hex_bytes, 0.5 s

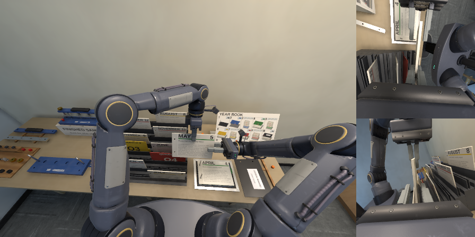R 157 523 325, -100 0 5, 5 34 94, 28. L 75 476 347, -2 94 -34, -5 -34 -94, 5. Base. Camera 1595, 0 70 71, 100 0 0

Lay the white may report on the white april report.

8038057FE7F7802807FFF8037FF80B800800800C45800800800
